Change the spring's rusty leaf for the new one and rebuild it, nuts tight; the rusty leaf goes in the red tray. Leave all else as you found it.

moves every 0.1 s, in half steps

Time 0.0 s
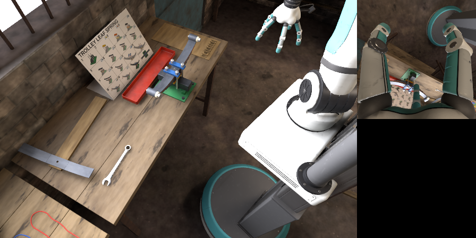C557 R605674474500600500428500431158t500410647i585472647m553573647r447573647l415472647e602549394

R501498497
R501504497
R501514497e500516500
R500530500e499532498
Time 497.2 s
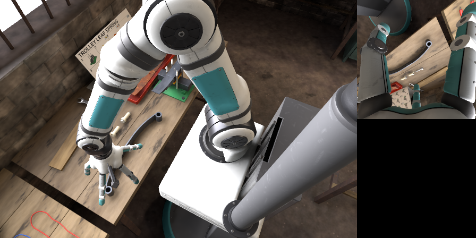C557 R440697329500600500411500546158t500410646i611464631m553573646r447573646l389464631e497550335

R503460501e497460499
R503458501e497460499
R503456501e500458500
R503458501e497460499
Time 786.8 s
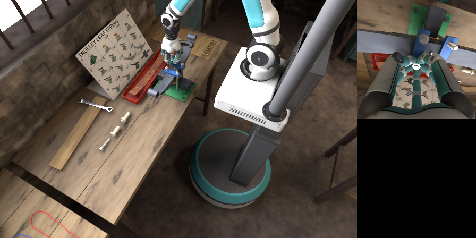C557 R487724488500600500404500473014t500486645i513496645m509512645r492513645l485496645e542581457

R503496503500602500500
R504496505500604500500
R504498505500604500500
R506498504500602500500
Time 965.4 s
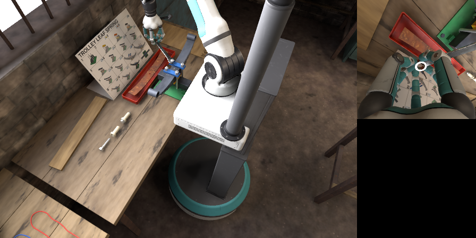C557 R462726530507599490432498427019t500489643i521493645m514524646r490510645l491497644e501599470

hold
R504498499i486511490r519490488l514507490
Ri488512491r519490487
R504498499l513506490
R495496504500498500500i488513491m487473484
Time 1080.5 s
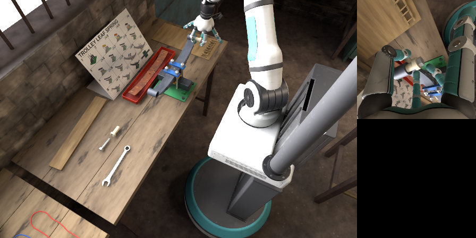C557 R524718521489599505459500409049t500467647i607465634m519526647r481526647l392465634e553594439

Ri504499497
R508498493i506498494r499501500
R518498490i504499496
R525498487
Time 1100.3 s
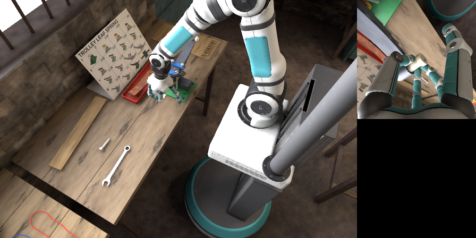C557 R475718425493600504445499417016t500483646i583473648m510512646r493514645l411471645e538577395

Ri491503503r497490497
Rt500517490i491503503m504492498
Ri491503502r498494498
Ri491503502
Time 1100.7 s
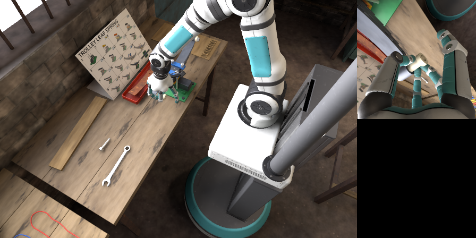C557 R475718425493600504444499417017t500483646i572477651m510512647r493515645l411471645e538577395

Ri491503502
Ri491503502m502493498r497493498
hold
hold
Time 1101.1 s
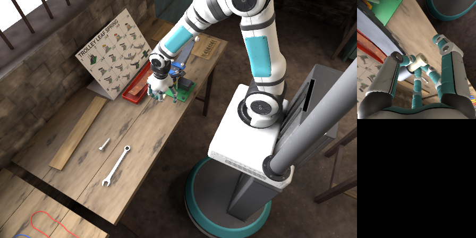C557 R475718425493600504444499417017t500483646i563480653m511512647r494515645l411471645e538577395

Ri503499498
Ri491503501
hold
Ri491503501
Ri491503500r498495499
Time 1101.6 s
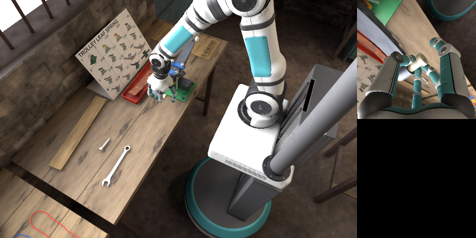C557 R475718425493600504444499417017t500483646i556482653m511512647r494515645l411471645e538577395

Ri491503500
Ri492503500
Ri493502500r498494498
Ri493502500m502493498
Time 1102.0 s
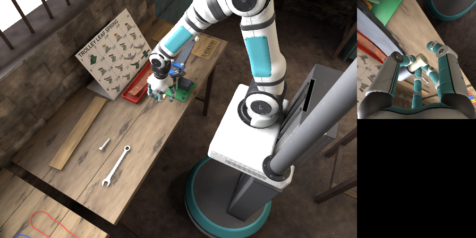C557 R475718425493600504444499417017t500484645i547485653m511513647r494516646l411471645e538577395

hold
hold
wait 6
Ri500500499
Ri493502500
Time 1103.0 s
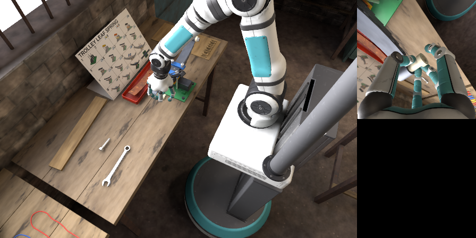C557 R475718425493600504444499417017t500484645i541487653m510513647r494516646l411471645e538577395

Rr498495499
hold
Ri493502499
Ri492503499
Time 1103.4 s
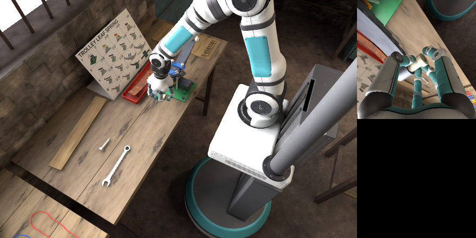C557 R475718425493600504444499417017t500484645i533489653m510513647r494516646l411471645e538577395

Ri492503499r499494498
Ri493502499
Ri492503498m502495499
hold
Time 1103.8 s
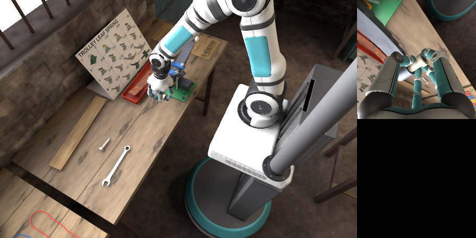C557 R475718425493600504444499417017t500485645i530491653m510514648r493516646l411471645e538577395

Ri493502498m502494498
Rm502493498
Rt500500498i500499499m502503500r498503500
Rt500495499i491502497
Rt500495499m503503500
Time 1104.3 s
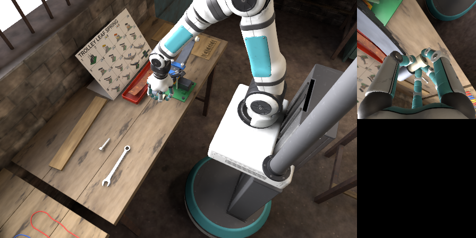C557 R475718425492600504444499417021t500483644i529491652m510516647r493518646l411471645e538577395

Rt500495499m504502500r496502500
Rt500495499m505501500r495502500
Rt500495499i495502498m505501500r495501500
Rt500494499i495501498m505502500r494501500
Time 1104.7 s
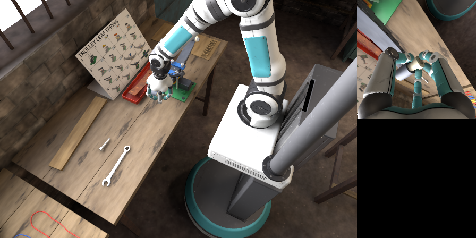C557 R474718425492600504444499417030t500476643i521493650m514518647r491520645l411471645e538577395

Rt500490502m502503500r494500500
Rm501504500r494500500
Rm501505500r495501499
Rm502505500r496502499
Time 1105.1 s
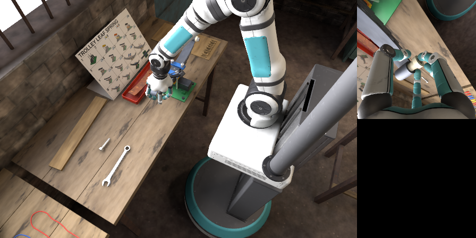C557 R474718425492600504445499417042t500467645i519493649m517522647r486522645l411471645e538577395

Rm502505500r498503499
Rm503505501r499506501
Ri500501499m502503499r497505502
Ri497502500m502503499r493505502
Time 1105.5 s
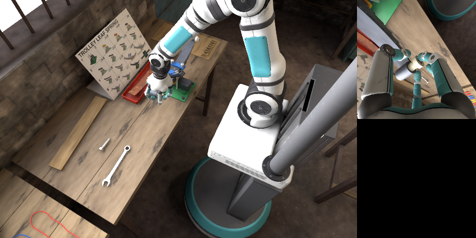C557 R474718425492600504444499417050t500467645i518493649m520527648r484527645l411471645e538577395

Ri497502500m502503499r493504501
Ri496502500m503504500r495503501
hold
Ri496502499
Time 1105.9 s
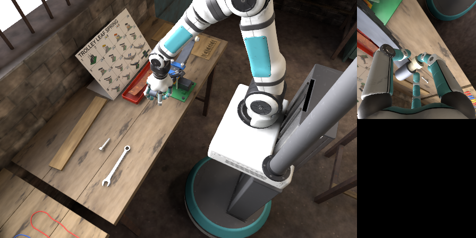C557 R474718425492600504444499417057t500467645i516495649m522531647r478531646l411471645e538577395

Ri495502499
Ri496501499
hold
hold
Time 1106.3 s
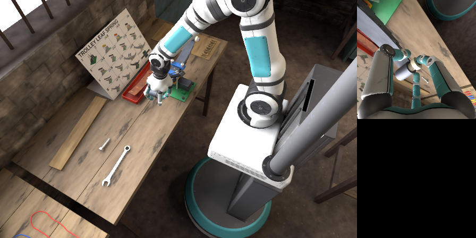C557 R474718425492600504444499417058t500467645i512496648m523531647r477531647l411471645e538577395

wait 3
R501498502
R497498503
R495498504
R493498504
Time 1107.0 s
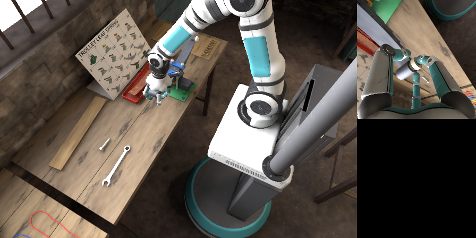C557 R473718425492600504444499417058t500467645i512496648m523531647r477531647l411471645e538577395

R495500504
R495500504
R496498506
R498498505i499501500
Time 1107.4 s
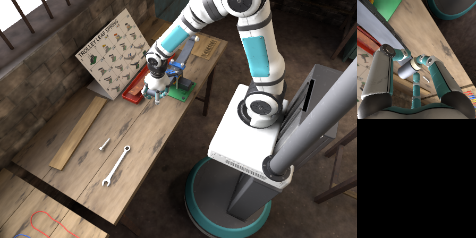C557 R471718426492600504444499417058t500467645i512496648m523531647r477531647l411471645e536578396

R499498503i498501499
hold
Ri497500499
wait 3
R511500496t500496502i540487507m499499500r500499500l481494488
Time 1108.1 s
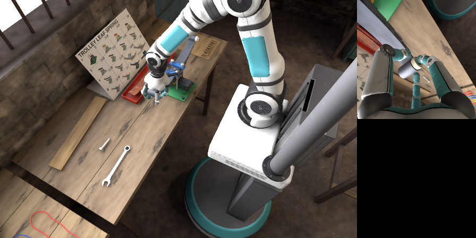C557 R471717426492600504444499417058t500467645i513496649m523531647r477531647l411471645e536578396

R521494493i605465474l476492484
R521472493i606465466l482494488
R514448491498502501500i563479473l490497492
R490442484498512501500i516495489
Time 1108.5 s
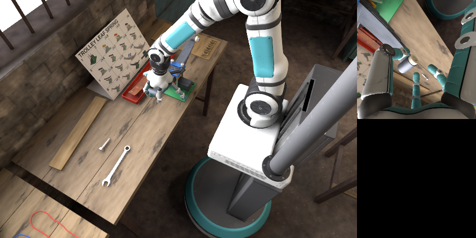C557 R474710424492600504443499418059t500463647i613463628m522531647r477530647l389464631e543575393

R463450472499526498500i501500500
R433470459499542496500
R414488451497552497500
R406498448497556497500
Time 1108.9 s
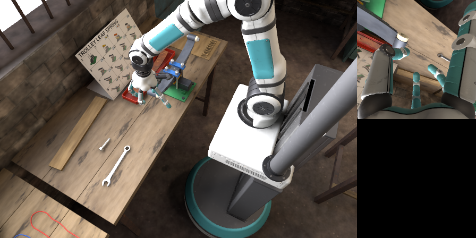C557 R458705415496600505419500441059t500463647i612463630m522531647r477530647l388464630e538576390

R405498446497558499500
R407498445496560499500
R409498444496558501500
R408498447496558501500
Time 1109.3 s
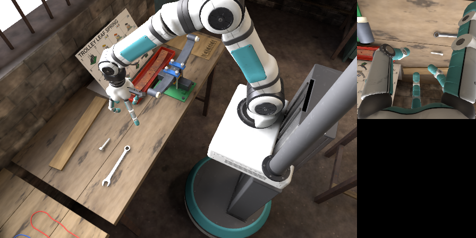C557 R437705402499600505402500482059t500463647i612464630m522531647r477530647l388464630e523583388

R408500447496558501500
R408504447496558501500
R408512447494558502500
R416534451494554502500
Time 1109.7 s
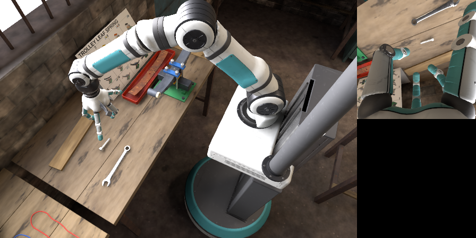C557 R416707390501600501404500527059t500463647i612464630m522531647r477530647l388464630e508595385

R426560457497546503500
R449586469499532503500
R471604482499520503500
R490614495
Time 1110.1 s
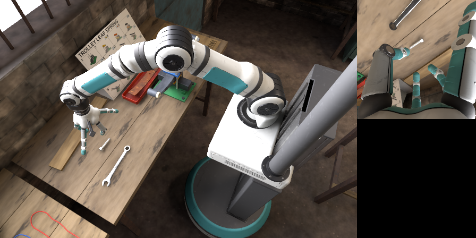C557 R405727384501600500412501547059t500463647i612464630m522531647r477530647l388464630e494611382

R501614502499502503500
R505604502
R505590502
R503566501
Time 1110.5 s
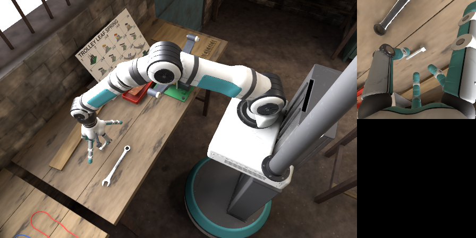C557 R405750384501600500412501547059t500463647i612464630m522531647r477530647l388464630e487624383

R503542501
R504518501
hold
hold
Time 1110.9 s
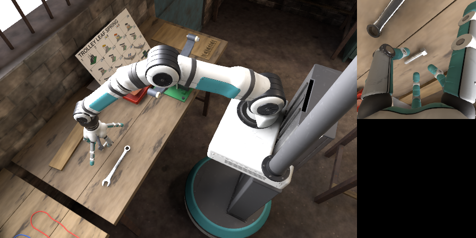C557 R405753384500600500412500547059t500463647i612464630m522531647r477530647l388464630e486628383

hold
R503508501
R503518501
R504524501
